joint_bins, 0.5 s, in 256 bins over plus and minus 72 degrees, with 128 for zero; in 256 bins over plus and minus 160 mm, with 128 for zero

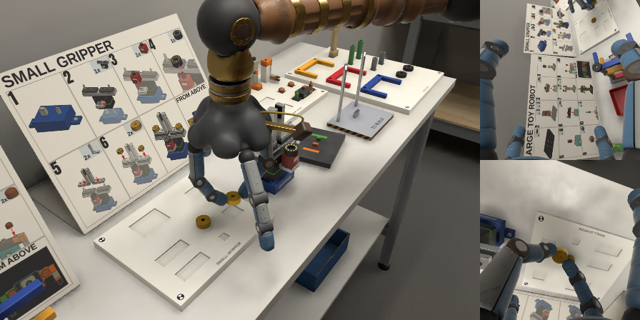R joints 24 76 -90 96 75 -91 5, 670 2 936, 0 1 -100, 41 91 1, 20, tips 0 -21 178, 129 0 170, 0 19 179, -129 0 170. L joints 80 55 -50 99 102 -89 33, 659 499 1186, 51 -70 -50, -86 -48 -19, 195, tips 0 110 179, 110 0 179, 0 -110 179, -110 0 179. Torso joints 355. Camera 296 391 1387, 55 -60 -58, -75 -67 -1

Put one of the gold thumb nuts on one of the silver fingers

142 134 135 132 135 121 139 7 128 128 128 128 128 128 128 128 128 128 128 128 128 128 128 128 128 128 128 255 128 128 128 128 128 128 128 128 128 128 128 128 128
